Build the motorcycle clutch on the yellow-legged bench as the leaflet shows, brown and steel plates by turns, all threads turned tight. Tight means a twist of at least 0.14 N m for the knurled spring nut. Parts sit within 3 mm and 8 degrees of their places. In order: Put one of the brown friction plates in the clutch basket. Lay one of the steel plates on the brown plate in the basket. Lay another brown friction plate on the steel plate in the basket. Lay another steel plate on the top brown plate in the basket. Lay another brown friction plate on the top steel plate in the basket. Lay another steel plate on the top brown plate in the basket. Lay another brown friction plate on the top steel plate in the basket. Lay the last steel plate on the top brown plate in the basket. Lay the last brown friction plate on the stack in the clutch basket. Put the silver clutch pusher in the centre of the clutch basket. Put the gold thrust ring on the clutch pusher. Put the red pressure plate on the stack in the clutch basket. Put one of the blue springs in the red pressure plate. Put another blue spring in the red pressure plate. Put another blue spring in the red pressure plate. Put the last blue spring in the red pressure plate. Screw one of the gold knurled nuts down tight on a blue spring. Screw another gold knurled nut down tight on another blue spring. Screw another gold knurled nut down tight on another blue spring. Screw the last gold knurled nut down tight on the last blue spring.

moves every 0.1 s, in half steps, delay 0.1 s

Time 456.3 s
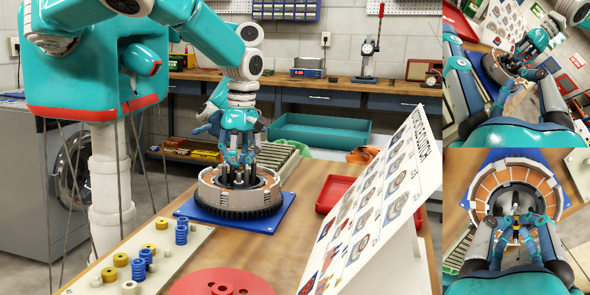C516 R512571472500600500407500537015t500487622i515500622m500516623r484500622e463481432 L508565517527500404500400500012t500513623i596500609m500487623r407500611e523509604

R500508500
R500508500
R500508500
R498510500
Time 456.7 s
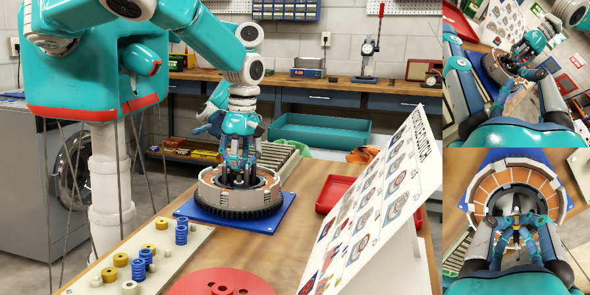C516 R513573472500600500407500537015t500487622i515500622m500516623r484500622e464482432 L508565517527500404500400500012t500513623i596500609m500487623r407500611e523509604

R498510502
R498508502
R498506500
R498508500
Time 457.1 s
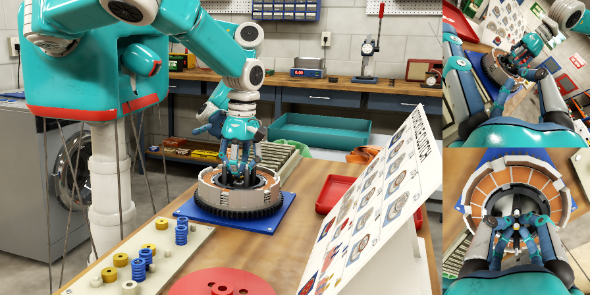C516 R512576472500600500407500537015t500487622i515500622m500516623r484500622e465484432 L508565517527500404500400500012t500513623i596500609m500487623r407500611e523509604

R498508500
R500508500
R500508500
R498508500
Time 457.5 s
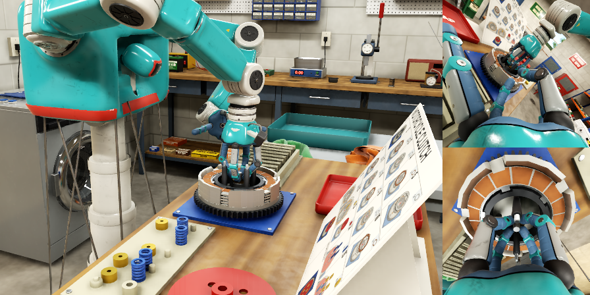C516 R513578472500600500407500537015t500487622i515500622m500516623r484500622e465485433 L508565517527500404500400500012t500513623i596500609m500487623r407500611e523509604

R498498500
hold
hold
hold
